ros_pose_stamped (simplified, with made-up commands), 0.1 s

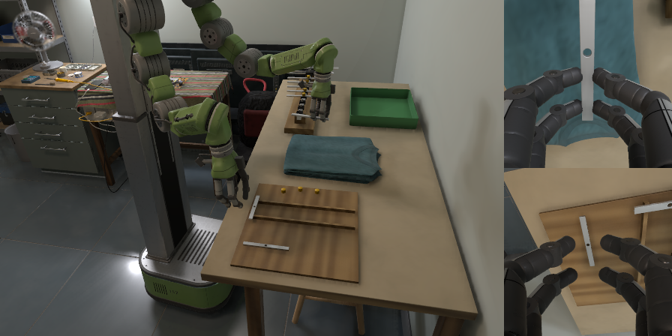R 454 -447 164, 19 -1 -98, 3 100 0, 23, tips 18 -19 146, 18 20 147, -18 19 147, -18 -19 147. L 582 128 163, 0 0 -100, 13 99 0, 7, tips 18 10 146, 18 -12 146, -18 -11 146, -18 11 146. Base. Camera 802 -1245 827, -29 79 -54, 95 32 -4
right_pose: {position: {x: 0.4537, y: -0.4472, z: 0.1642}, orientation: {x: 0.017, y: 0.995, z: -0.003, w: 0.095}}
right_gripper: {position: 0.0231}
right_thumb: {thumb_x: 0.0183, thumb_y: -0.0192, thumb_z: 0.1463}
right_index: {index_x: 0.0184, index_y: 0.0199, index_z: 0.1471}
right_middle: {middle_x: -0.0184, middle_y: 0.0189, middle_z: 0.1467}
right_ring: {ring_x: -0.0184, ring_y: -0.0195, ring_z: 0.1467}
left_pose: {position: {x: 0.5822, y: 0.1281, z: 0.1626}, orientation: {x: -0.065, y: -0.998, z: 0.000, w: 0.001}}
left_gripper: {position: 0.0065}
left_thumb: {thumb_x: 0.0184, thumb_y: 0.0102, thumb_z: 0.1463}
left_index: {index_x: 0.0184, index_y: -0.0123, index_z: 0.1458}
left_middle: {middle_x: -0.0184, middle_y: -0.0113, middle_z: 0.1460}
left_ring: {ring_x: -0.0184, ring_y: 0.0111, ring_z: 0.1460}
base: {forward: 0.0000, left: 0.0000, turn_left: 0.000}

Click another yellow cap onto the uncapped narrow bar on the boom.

right_pose: {position: {x: 0.4524, y: -0.4495, z: 0.1639}, orientation: {x: 0.017, y: 0.995, z: -0.002, w: 0.096}}
right_gripper: {position: 0.0229}
right_index: {index_x: 0.0184, index_y: 0.0200, index_z: 0.1469}
right_middle: {middle_x: -0.0184, middle_y: 0.0187, middle_z: 0.1468}
right_ring: {ring_x: -0.0184, ring_y: -0.0190, ring_z: 0.1468}
left_pose: {position: {x: 0.5812, y: 0.1257, z: 0.1638}, orientation: {x: -0.065, y: -0.998, z: -0.001, w: 0.001}}
left_gripper: {position: 0.0000}
left_thumb: {thumb_x: 0.0184, thumb_y: -0.0023, thumb_z: 0.1407}
left_index: {index_x: 0.0184, index_y: 0.0065, index_z: 0.1375}
left_middle: {middle_x: -0.0184, middle_y: 0.0079, middle_z: 0.1375}
left_ring: {ring_x: -0.0184, ring_y: -0.0081, ring_z: 0.1376}
base: {forward: -0.0142, left: 0.0535, turn_left: 0.092}
